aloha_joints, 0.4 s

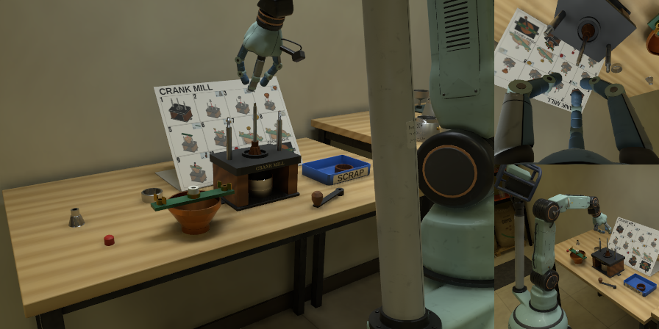R joints -13 -7 103 -10 46 -74, 479 79 295, 46 1 -89, -2 100 1, 27, tips 0 -34 146, 13 7 147, -13 7 146. Torso joints 150. Base. Camera -423 622 431, 82 -48 -31, -51 -86 -1
[-0.222, -0.118, 1.802, -0.176, 0.795, -1.286, 0.19, 0.000, -0.034, 0.146, 0.013, 0.007, 0.147, -0.013, 0.007, 0.146, 0.150, 0.000, 0.000, 0.000]

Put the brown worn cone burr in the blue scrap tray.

[-0.214, -0.074, 1.919, -0.203, 0.636, -1.253, 0.19, 0.000, -0.034, 0.146, 0.013, 0.007, 0.147, -0.014, 0.008, 0.146, 0.150, 0.000, 0.000, 0.000]
